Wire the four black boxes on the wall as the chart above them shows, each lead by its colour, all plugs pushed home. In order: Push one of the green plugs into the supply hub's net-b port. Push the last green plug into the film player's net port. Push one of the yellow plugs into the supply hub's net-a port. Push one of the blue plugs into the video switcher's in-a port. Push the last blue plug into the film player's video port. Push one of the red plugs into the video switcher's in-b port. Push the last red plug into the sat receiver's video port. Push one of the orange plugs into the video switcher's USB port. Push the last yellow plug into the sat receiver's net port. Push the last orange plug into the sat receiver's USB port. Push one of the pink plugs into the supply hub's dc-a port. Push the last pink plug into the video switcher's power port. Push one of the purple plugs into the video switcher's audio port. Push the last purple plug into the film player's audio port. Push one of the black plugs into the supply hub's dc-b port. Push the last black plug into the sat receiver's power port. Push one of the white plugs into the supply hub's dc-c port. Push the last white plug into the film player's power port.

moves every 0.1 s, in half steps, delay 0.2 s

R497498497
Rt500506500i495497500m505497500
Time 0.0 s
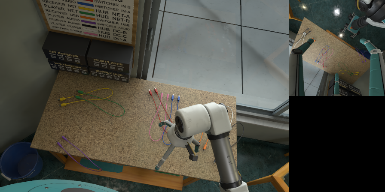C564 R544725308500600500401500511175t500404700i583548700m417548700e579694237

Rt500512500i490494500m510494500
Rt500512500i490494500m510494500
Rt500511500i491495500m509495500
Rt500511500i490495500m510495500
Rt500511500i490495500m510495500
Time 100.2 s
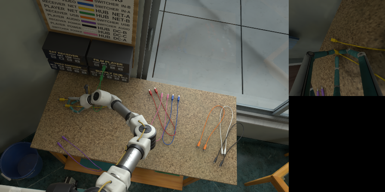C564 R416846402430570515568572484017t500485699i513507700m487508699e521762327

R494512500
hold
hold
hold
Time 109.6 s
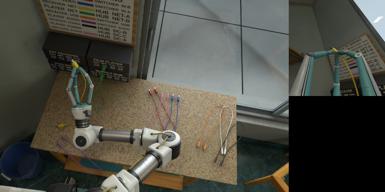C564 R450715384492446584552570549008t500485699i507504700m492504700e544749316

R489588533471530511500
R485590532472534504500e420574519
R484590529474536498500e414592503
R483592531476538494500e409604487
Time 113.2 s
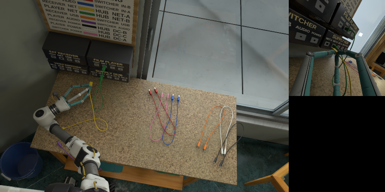C564 R447809414578496563563504422008t500485699i507504700m492504700e456794310

hold
hold
R499498499499500499500
hold
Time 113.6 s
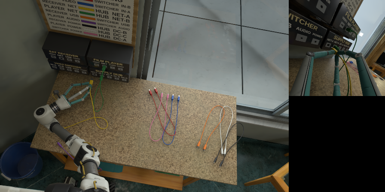C564 R447809416578496563563504423008t500485699i507504700m492504700e456793311

hold
hold
R499498501500502500500
R499498504
R499496513497504497500
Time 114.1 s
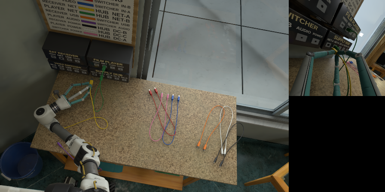C564 R447809416578496563563503422008t500485699i507504700m492504700e456793311

R499496518496506496500
R500494521494506497500
R500496521494506497500
R501496520496506499500
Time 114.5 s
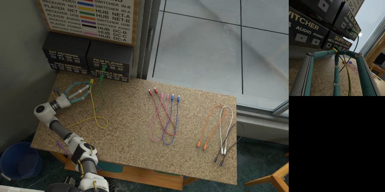C564 R447809418579496561561501421008t500485699i507504700m492504700e453791313

R502496518496506499500
R503498514
R503500508499502499500
R504500504
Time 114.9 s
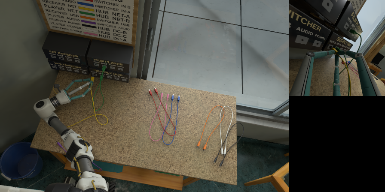C564 R448809422582497558558498418008t500485699i507504700m492504700e447787316

R504500504
R504498504
R504498504
R503498503
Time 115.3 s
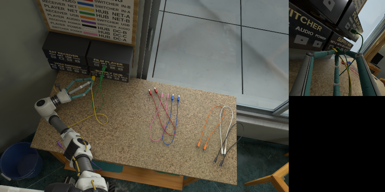C564 R449809423582497557557498418008t500485699i507504700m492504700e446785317

R500498503
R499498504
hold
Ri498497499m505498499
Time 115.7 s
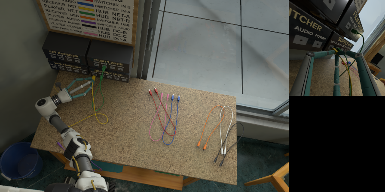C564 R450809424582497557557498418009t500485699i507505700m492504700e446784317

Ri497495499m507497499
Ri496493498m509496498
Ri493492497m512495497
Ri490492496m513494496
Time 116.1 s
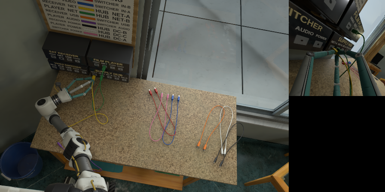C564 R449809424582497557557498418009t500485699i508504700m492504700e445784317

Ri487493495m512495495
hold
hold
R501496501500498500500
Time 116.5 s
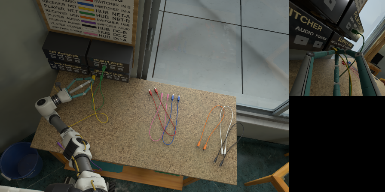C564 R449809424582497557557498418007t500485699i510501700m495502700e445784317

R501496501500492500500
R504496498500484500500
R507498498499474499500
R508498497499466499500i495503499m500502500
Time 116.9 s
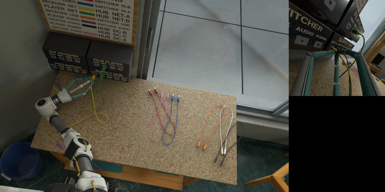C564 R449809424581497559559498419007t500485699i509501700m494502700e446785317

R508496497499462499500i491505499m500504500
R507496495500460500500i489506498m501505499
R505496494500462500500i488503497m505502498
R505496494500466500500i488498496m510498497
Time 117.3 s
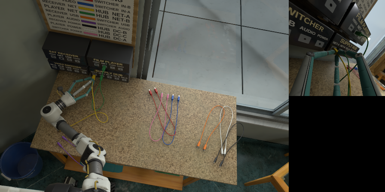C564 R449809425567498574574497433010t500485699i507506700m491506701e463794313

R504498496500474497500i489493495m514494496
R503498497500482497500
hold
Ri500493499m507495498
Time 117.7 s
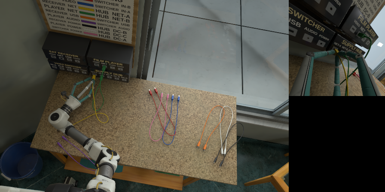C564 R450809425552498585585497447011t500485699i506507700m490506700e480798308

Ri499491499m511494498
Ri498490498m513493496
Ri494491497m514493496
R499496504i488495496m513495495
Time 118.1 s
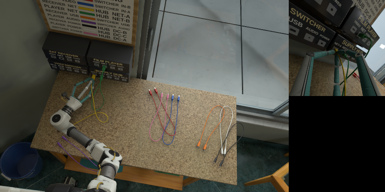C564 R449809424550498586586496450009t500485699i510502700m493503700e482799307

Ri483498495m512497495
hold
R499496507
R499498510
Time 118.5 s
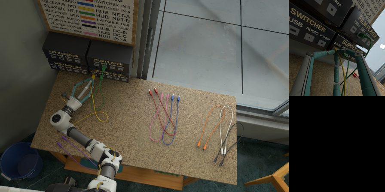C564 R449809424550498586586496450007t500485699i510500700m495501699e482799307

R501498514
R501498517500498500500i495503499m501501500
R502498521i492504498m502502500
R504498522i490503497
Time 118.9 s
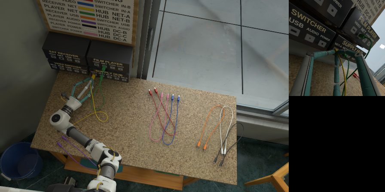C564 R449809425550498586586496450008t500485699i509502700m493503699e482798307

R504498520i488500497m506497500
Ri488495496m510492498
R503496511501498501500i487489496m513487497
R503496511
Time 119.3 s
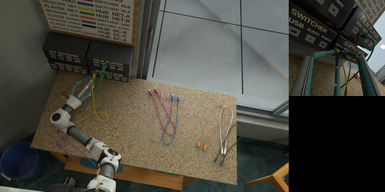C564 R449809427550498587587496450013t500485699i507509700m490509701e481798308

R502496513
Ri497495498m504495497
Ri496493497m507493495
R501496514i506502499m495501498
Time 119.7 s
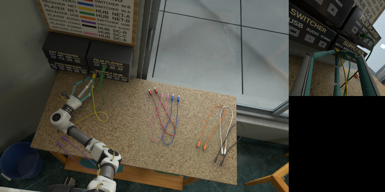C564 R449809426550498587587497450010t500485699i508506701m492506701e481798308

R500496508i507501499m494501499
R497496503i507501500m494501500
R495496490i504501500m496501500
R489496474i499500500m500501500
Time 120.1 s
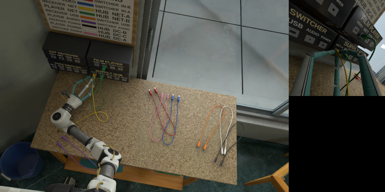C564 R449809428549498587587497451017t500485699i513507699m487507699e481798309

R481496464m501500500
R471496449m502500500
R457492431
R448486415
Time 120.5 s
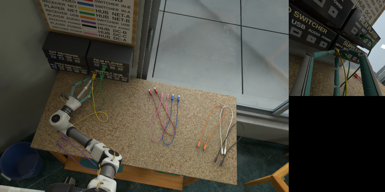C564 R447809424549498587587497451018t500485699i514507699m486508699e482799307

R446484405500502500500e487520469
R462486406500502506500e500514476
R493488418501504511500
R535490435500506521500
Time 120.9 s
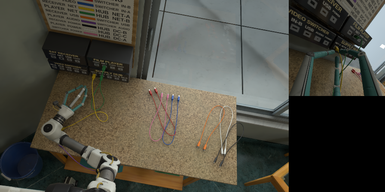C564 R439807409549499587587497451017t500485699i513507699m487508699e481802302

R577496451500508530500
R604498463499508537500
R623498469501510541500
R628498473501510541500
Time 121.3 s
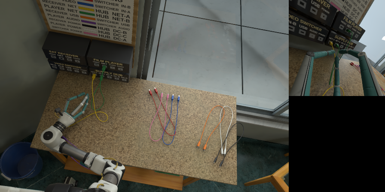C564 R447806398551506586585509448017t500485699i513507699m487508699e487805296

R629500471501510541500
R629500471501510541500
R630498473501510541500
R630498473501510541500
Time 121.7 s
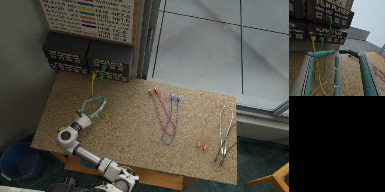C564 R470808393552521583577529444017t500485699i513507699m487508699e503805286

R629500474501510541500
R629502477499510543500
R630504485499510540500
R629508498499510540500
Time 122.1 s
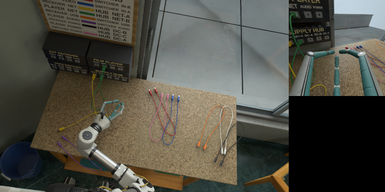C564 R493809389549534580564548440017t500485699i513507699m487508699e520802274

R627514512500510538500
R627518524500508538500
R626522528499508537500
R628522532499508537500
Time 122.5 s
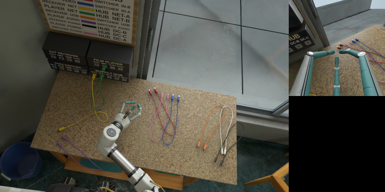C564 R516812390544547577547561436017t500485699i513507699m487508699e536793264

R628524532499508537500e556444478
R628524532500508538500e549446482
R628524532500508538500e543448488
R628522532499508537500e540450498
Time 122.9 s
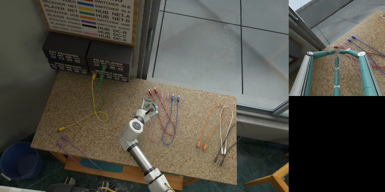C564 R538818396536557574529569434017t500485699i513507699m487508699e548783260

R628522532499508537500e536450508
R628524532499508537500e533452517
R626524531499506537500e528454526
R616526527500506535500
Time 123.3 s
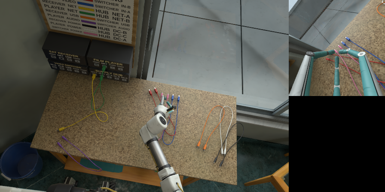C564 R561824402525564572509573432017t500485699i513507699m487508699e554775260

R597532524501506528500
R570538515501506520500
R539538508501504511500
R517528502
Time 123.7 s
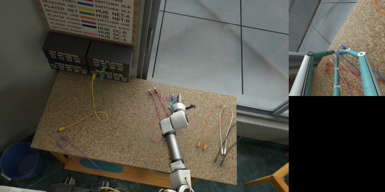C564 R580830408514569571492573432017t500485699i513507699m487508699e558768265

R503514500499500501500
hold
R496498499
hold
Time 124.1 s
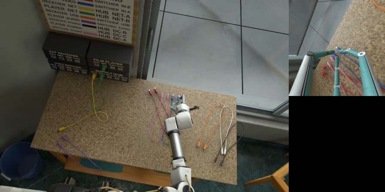C564 R584835409512569571488572432017t500485699i513507699m487508699e558768268

hold
hold
hold
Rt500493500
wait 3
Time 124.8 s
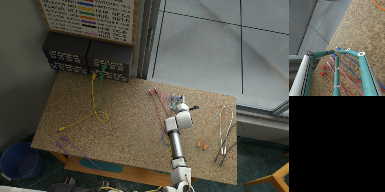C564 R584835409512569571488572432020t500481699i513507699m487508699e558768268

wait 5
R499502501
R499510504
R499522513
R499532518
R500536521e489506536
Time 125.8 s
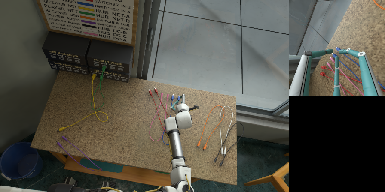C564 R584836409512569571489572431022t500478699i513507699m487508699e557768269

R499536518e495498536
R501532514e496494531
R500526508e494498527
R499522507e495498523
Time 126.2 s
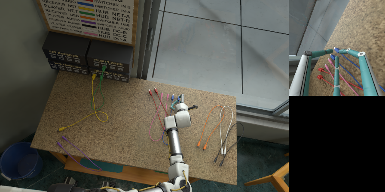C564 R584843413512570571488572431022t500478699i513507699m487508699e555770274

R499518504e497498519
R497512503e499496516
R497508500e499494513
hold
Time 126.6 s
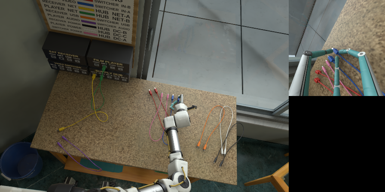C564 R584848415512569571488572431022t500478699i513507699m487508699e554770278

hold
hold
hold
hold
